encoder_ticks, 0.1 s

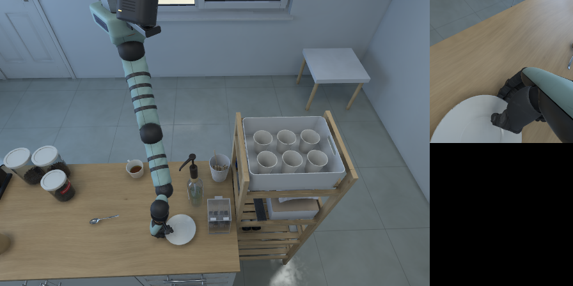R joints 24 46 27 26 -71 68, 536 -271 881, 21 43 -88, -39 -78 -48, 22, tips 15 28 124, 22 64 125, 5 65 125, -11 41 66, -27 38 59. Torso joints 440. Base. Camera 1016 -406 2142, -46 41 -78, 65 76 1
2316,2567,2353,2340,1238,2826,22,15,28,124,22,64,125,5,65,125,-11,41,66,-27,38,59,440,0,0,2048

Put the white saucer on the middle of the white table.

2316,2565,2355,2338,1237,2827,15,15,33,124,22,61,125,5,61,125,-11,41,66,-27,37,60,440,0,0,2048
